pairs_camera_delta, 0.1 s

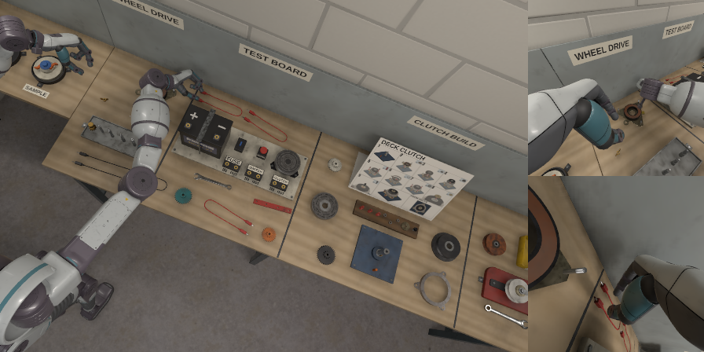R -299 -378 1700, 53 47 70, 40 -87 28, 12, tips 22 36 154, 23 80 155, 8 55 93. L -671 -410 1394, 19 53 83, -57 74 -35, 11, tips 21 -36 153, 23 -80 155, 9 -54 93. Base. Camera 1585, 15 -30 -94

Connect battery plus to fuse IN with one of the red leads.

R: position x=+0 y=+2 z=+3 rotation rx=+0.2 ry=-0.4 rz=+0.2 grip=-1 thumb thumb_x=+0 thumb_y=+1 thumb_z=-1 index index_x=+0 index_y=+0 index_z=+0 middle middle_x=+0 middle_y=+0 middle_z=-1 | L: position x=+0 y=+0 z=+0 grip=-1 thumb thumb_x=+0 thumb_y=+0 thumb_z=+0 index index_x=+0 index_y=+0 index_z=+0 middle middle_x=+0 middle_y=+0 middle_z=+0 | base forward=+0 left=+0 turn_left=+0.0
